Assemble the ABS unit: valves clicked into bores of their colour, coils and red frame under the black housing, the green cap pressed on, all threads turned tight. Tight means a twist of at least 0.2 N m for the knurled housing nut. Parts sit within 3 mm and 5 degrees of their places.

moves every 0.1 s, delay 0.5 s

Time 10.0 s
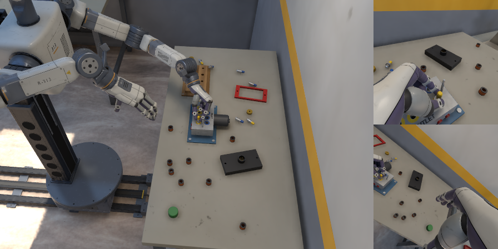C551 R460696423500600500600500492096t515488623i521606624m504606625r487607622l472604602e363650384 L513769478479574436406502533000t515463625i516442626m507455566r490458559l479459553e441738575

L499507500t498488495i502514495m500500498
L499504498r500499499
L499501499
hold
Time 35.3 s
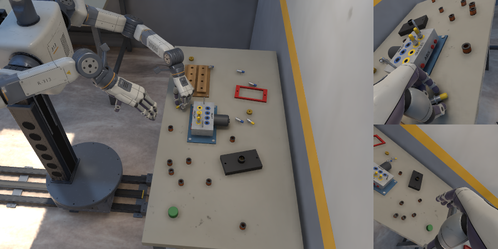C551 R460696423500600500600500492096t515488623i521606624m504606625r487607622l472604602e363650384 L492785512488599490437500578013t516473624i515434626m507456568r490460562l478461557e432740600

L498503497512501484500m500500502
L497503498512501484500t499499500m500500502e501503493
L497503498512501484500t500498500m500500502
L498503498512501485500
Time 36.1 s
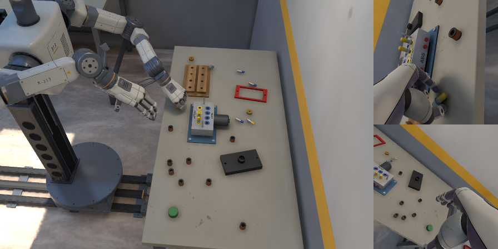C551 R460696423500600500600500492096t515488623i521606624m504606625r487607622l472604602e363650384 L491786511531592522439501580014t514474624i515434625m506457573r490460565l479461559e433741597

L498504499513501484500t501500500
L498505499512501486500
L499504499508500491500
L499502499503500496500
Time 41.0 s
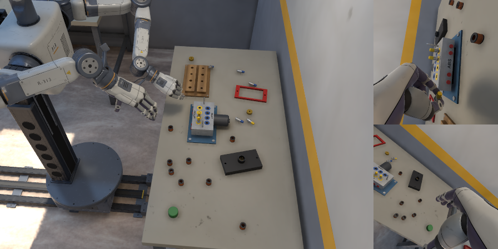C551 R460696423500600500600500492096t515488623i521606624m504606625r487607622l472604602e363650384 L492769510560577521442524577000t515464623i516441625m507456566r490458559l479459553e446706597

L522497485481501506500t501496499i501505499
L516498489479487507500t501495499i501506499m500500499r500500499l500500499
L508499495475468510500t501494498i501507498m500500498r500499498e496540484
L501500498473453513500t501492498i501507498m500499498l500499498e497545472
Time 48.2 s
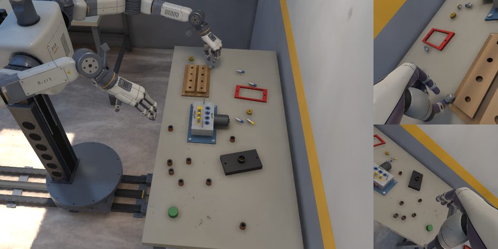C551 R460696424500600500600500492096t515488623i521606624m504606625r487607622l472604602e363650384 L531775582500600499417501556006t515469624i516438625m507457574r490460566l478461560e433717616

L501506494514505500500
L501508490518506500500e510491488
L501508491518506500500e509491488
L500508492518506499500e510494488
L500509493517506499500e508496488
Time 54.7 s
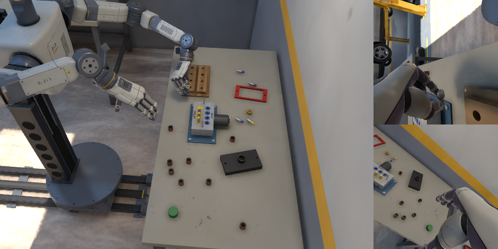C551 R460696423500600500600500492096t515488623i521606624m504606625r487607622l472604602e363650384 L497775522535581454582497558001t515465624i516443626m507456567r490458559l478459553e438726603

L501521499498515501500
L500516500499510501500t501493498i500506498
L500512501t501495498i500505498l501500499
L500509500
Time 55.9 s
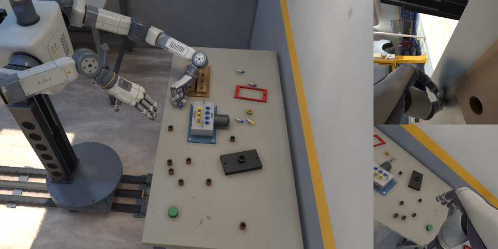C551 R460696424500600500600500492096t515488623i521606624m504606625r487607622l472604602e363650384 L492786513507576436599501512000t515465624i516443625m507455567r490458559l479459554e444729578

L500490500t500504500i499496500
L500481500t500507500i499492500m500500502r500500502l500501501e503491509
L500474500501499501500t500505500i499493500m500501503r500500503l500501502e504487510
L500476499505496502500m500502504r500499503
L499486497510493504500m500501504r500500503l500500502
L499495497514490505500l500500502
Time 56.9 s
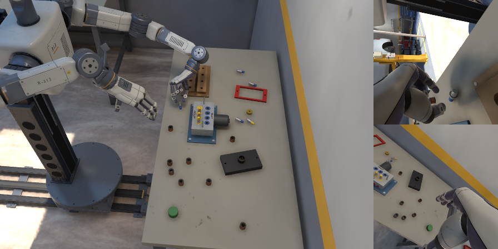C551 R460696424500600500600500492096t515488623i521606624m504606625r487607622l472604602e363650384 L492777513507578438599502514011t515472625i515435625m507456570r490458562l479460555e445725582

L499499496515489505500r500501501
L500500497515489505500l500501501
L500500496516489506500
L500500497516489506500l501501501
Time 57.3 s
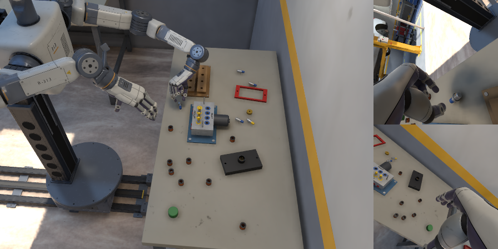C551 R460696423500600500600500492096t515488623i521606624m504606625r487607622l472604602e363650384 L491776513508590456596505528012t515472624i515434625m506457573r490458564l478460558e447722581

L500500496516489506500e503490481
L500501498512479505500e501494502
L500500498506461503500
L500501501502447501500
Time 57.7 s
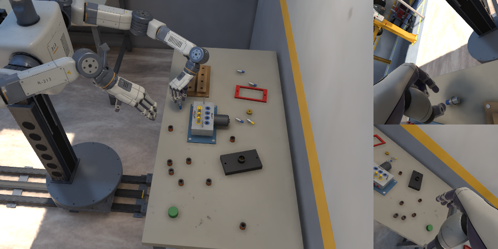C551 R460696424500600500600500492096t515488623i521606624m504606625r487607622l472604602e363650384 L491776512506597477590504544012t515472624i515434625m506457574r490459566l478460559e448720577

L500500502500441499500e486504566
L500498501499444499500e486494557
L499499500498449499500e489483546
L499500499498455499500
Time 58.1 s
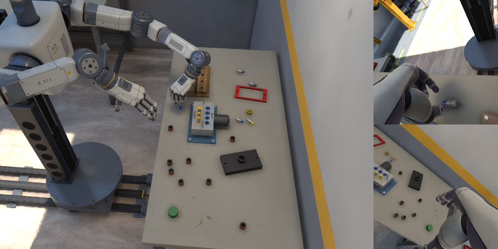C551 R460697423500600500600500492096t515488623i521606624m504606625r487607622l472604602e363651384 L491776511500600499579500561012t515472624i515434625m506457574r490459566l479461560e449716571

L499500500499459499500
L499499500499461500500e496492513
L499499500499462500500e494508509
L499500499499461500500e494519504
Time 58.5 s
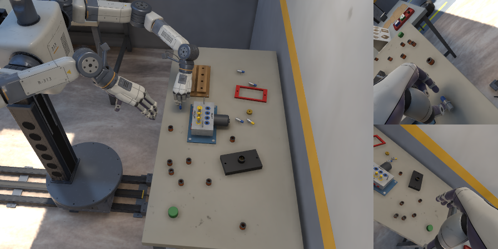C551 R460696424500600500600500492096t515488623i521606624m504606625r487607622l472604602e363650384 L491777512500600502517498599012t515472624i515434625m506457574r490459566l479461560e445717594

L500500499500458500500
L501499499500457499500
L501500499505465497500
L500501497511477496500
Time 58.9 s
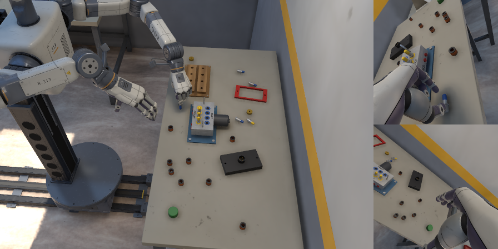C551 R460696423500600500600500492096t515488623i521606624m504606625r487607622l472604602e363650384 L491777512500600501459499591012t515472624i515434625m506457574r490459566l479461560e443710603

L499501496515484496500
L499501496516486496500
L499501497517487496500
L499501497517488497500
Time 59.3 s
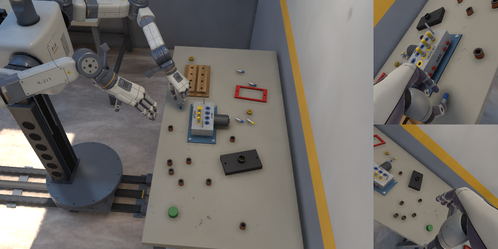C551 R460696424500600500600500492096t515488623i521606624m504606625r487607622l472604602e363650384 L491776511500600500417500556012t515472624i515434625m506457574r490459566l479461560e441717603

L499502497517488497500e509494459
L499502496517487496500
L499502496516487496500
L500501496516488496500
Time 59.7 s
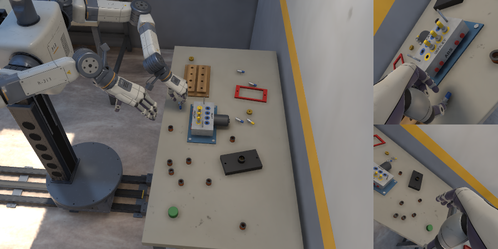C551 R460696423500600500600500492096t515488623i521606624m504606625r487607622l472604602e363650384 L491777511503599517405498531012t515472624i515434625m506457574r490459566l479461560e445718592

L500501498511492497500
L500500499505496499500
hold
hold
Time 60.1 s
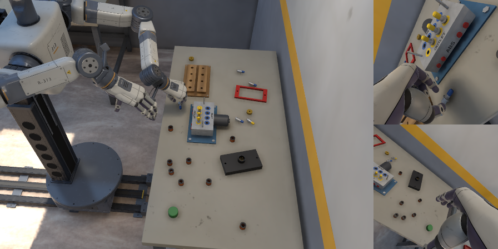C551 R460696424500600500600500492096t515488623i521606624m504606625r487607622l472604602e363650384 L490777511503592539401497514012t515472624i515434625m506457574r490459566l479461560e449716576

hold
L502505499507498500500
L504508499514496500500
L504510498517495501500
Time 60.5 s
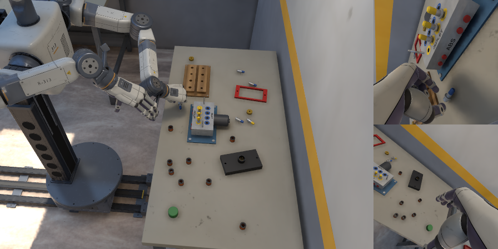C551 R460696423500600500600500492096t515488623i521606624m504606625r487607622l472604602e363650384 L490777510501585553400500502012t515472624i515434625m506457574r490459566l479461560e449717565

L505509498517495501500
L505510499517495501500e488515464
L504510499517495500500e485520464
L503511500514496500500e485520469
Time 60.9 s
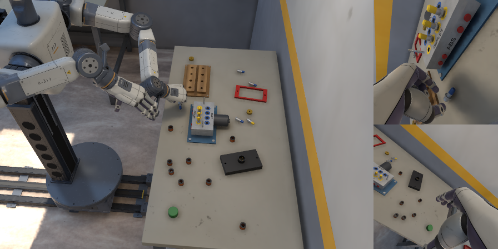C551 R460696424500600500600500492096t515488623i521606624m504606625r487607622l472604602e363650384 L490778510500584555400500500012t515472624i515434625m506457574r490459566l479461560e449717563

L503512499511497500500e485515474
L502512500e489512484
L500511500e493512492
L500507501e497507499
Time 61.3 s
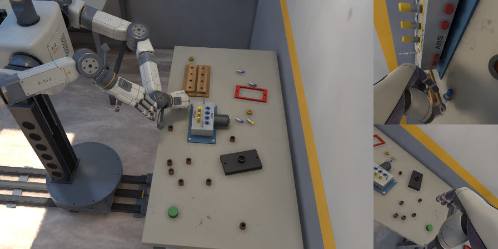C551 R460696423500600500600500492096t515488623i521606624m504606625r487607622l472604602e363650384 L492781510494568573400499493012t515472624i515434625m506457574r490459566l479461560e446720549

hold
hold
Lt501500500
hold
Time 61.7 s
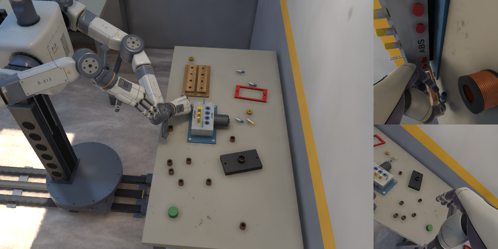C551 R460696423500600500600500492096t515488623i521606624m504606625r487607622l472604602e363650384 L493785511490556582401500488012t515472624i515434625m506457574r490459566l479461560e440727538

L500501500500500500500t501495500i500504500
L500501500501500500500
Lt501495500i501505500e498505499
Lt501495500i501505500
L500501500499500500500t501495500i501505500
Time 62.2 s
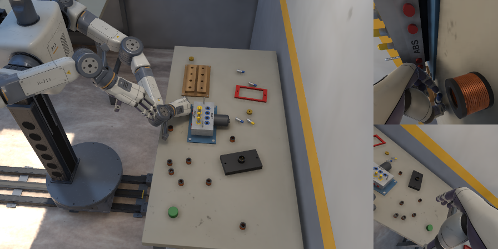C551 R460696423500600500600500492096t515488623i521606624m504606625r487607622l472604602e363650384 L493787511490556582401500488012t514472624i515434625m506457574r490459566l479461560e439729538

Lt501495500i501506500
Lt501495500i501507500
Lt500495500i501508500
Lt500498500i501506499
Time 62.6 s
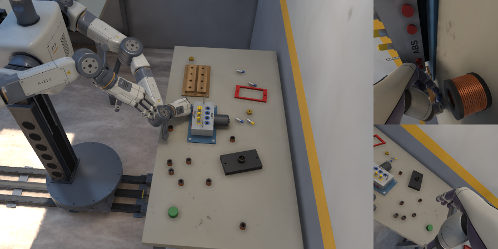C551 R460696423500600500600500492096t515488623i521606624m504606625r487607622l472604602e363650384 L493786511490555583401500488006t514468625i515437626m506457574r490459566l479461560e439729537

Lt501494498i502509497m500500499l500500499
L500499501t501490496i502512495m500500497r500500497l500500498
L500495501499500501500t502487495i503515494l501500497
L500488501496501502500i502513495m500500497
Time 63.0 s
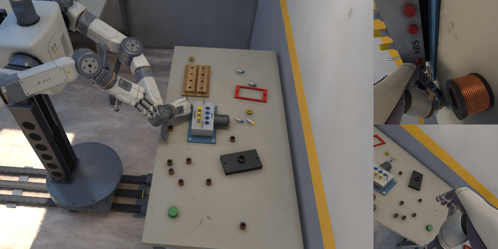C551 R460696423500600500600500492096t515488623i521606624m504606625r487607622l472604602e363650384 L493786511491556582401501488000t515463625i515440627m506457574r490459566l479461560e439730538

L500480501491502502500t501491497i501509497m500500497r500500497l501499497
L500472502486504503500t500495498i500506498m500500497
L500467502483505503500t500494498i501506498m500500497r499500497l500500498
L501466501481505504500t501492498i501507498m500500497r499499498l500499498
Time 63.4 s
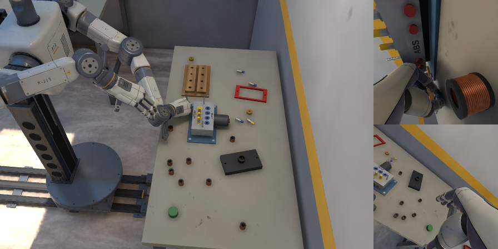C551 R460696423500600500600500492096t515488623i521606624m504606625r487607622l472604602e363650384 L493786511491556582401500488000t515463625i516442626m506457572r490459564l479461558e439730538

L503468499481505504500t501490497i501508497m500500497r500499498e511483534
L506472496481505504500t501489497i502509497m500500497r500499498l500499498e508486527
L509476492481505504500t501491497i502508497r500499498
L512480488481505505500t501494498i501506498m500499499l500499499
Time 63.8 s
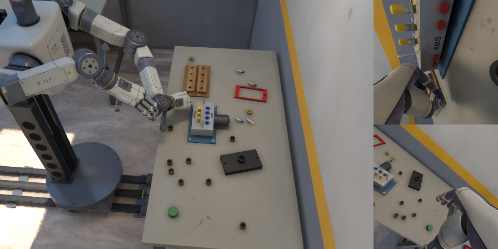C551 R460696423500600500600500492096t515488623i521606624m504606625r487607622l472604602e363650384 L493778511492566574400496493000t515464625i516442626m506457569r491459561l480460555e444726547

L515484485481505505500t500494498r500499500
L518487483481505504500m500500501r500500501l500500501
L520489481480505504500
L520490480480505504500t501492498i501508498
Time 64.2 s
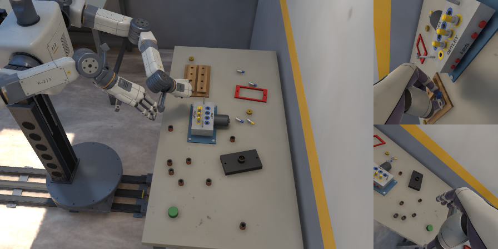C551 R460696423500600500600500492096t515488623i521606624m504606625r487607622l472604602e363650384 L495766509493583555400490502000t515463624i516442626m506456566r490459559l479459553e448720561

L520490479480505504500t501491497i501509497m500500499r500500499l500500499
L520490479480505503500t501490497i501511497m500499498r500499498
L521490479480505503500t501489496i502512496l500499498
L521491480481505504500t501488496i502513496m500499498
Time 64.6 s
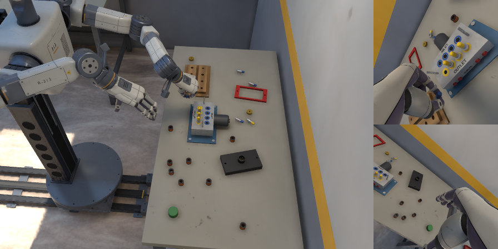C551 R460696423500600500600500492096t515488623i521606624m504606625r487607622l472604602e363650384 L501761502491594532402486512000t515463624i516442626m506456565r490458558l479459553e449719566

L521491479481505504500r499499499
L520492479480506504500
L520493480480505503500
L518498483480505503500
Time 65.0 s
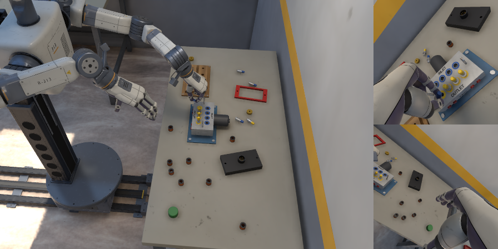C551 R460696423500600500600500492096t515488623i521606624m504606625r487607622l472604602e363650384 L509757493486599506404485523000t515463624i516442626m506456564r490458557l478459552e449719566

L515505486480505503500
L511514491480505504500
L507522495481505504500
L504528499481505504500
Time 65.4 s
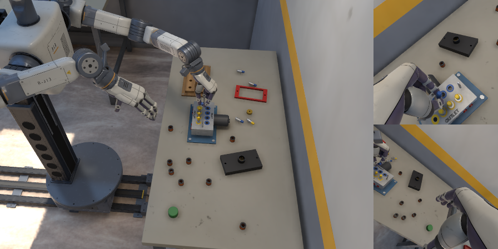C551 R460696423500600500600500492096t515488623i521606624m504606625r487607622l472604602e363650384 L517753483480596481407487534000t515463624i516442626m506455563r490457556l478458551e448719561

L502531501481505503500t501489497i502511496r500500499
L501525501485504502500t500493498i501508498e496508495
L500513501t501491497i502509497
L500502501498500500500t501489497i502510497
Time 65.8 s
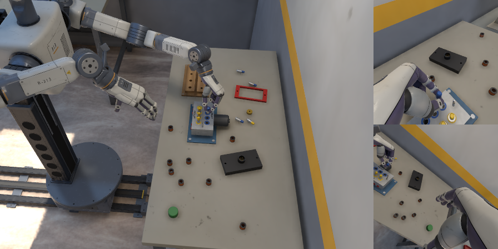C551 R460696423500600500600500492096t515488623i521606624m504606625r487607622l472604602e363650384 L522755478473587458410493543000t515463624i516442626m506455563r490457556l478458551e447722557

Lt501491497i501509497
Lt501494498i501506498m500501501r500500501l501500501
Lm500501502r500501502l501501502
L500502499502502500500i501506498m500501503
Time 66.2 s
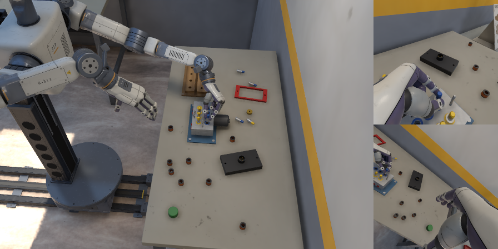C551 R460696424500600500600500492096t515488623i521606624m504606625r487607622l472604602e363650384 L523766477467574441413500550000t515463625i516442626m506455563r490457556l478458551e445727554

L499504499503505499500r500501502
L498504498503507499500
L497504499502506499500
L499504500
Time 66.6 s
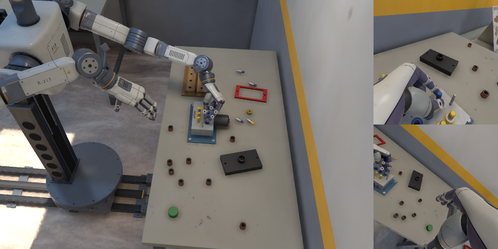C551 R460696424500600500600500492096t515488623i521606624m504606625r487607622l472604602e363650384 L523765477467573441413500549000t515463624i516442626m506455563r490457556l478458551e445728554

L500506501501501500500
L501507501
L500509501e500487487
L498511500e500494491
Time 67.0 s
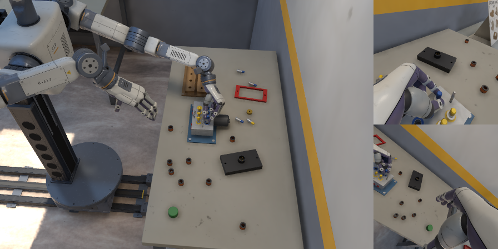C551 R460696423500600500600500492096t515488623i521606624m504606625r487607622l472604602e363650384 L522767477464576446416500555000t515463624i516441626m506456566r490458559l479459553e445724550

L497512499t499493498i501508498l500500501e500500495
L498511501t499492498i501509497l501500500e499499494
L500509505t499491497i501510497m500499499r500499499l500500499e500493490
L500509503t499490497i501512496m500499498r500499498l500499498e500502499
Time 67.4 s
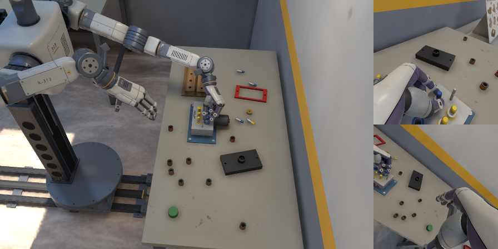C551 R460696424500600500600500492096t515488623i521606624m504606625r487607622l472604602e363650384 L522769477463576447417499556000t516463624i516441626m506456566r490458559l479459553e446720546

L499508501t499490497i502513496e501514511
L499505500t499490496i502514495m500500498r500500498e501511509
L500502501l500500499
L500501501e501495494
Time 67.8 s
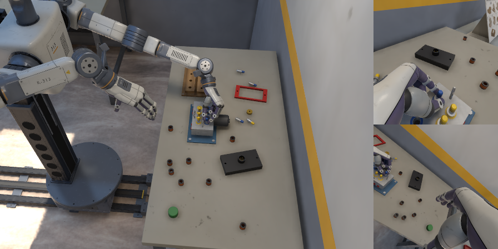C551 R460696424500600500600500492096t515488623i521606624m504606625r487607622l472604602e363650384 L522770477463576446417500556000t517462624i516441626m506456566r490458559l479459553e445717543

Le500496495
hold
hold
L500502501
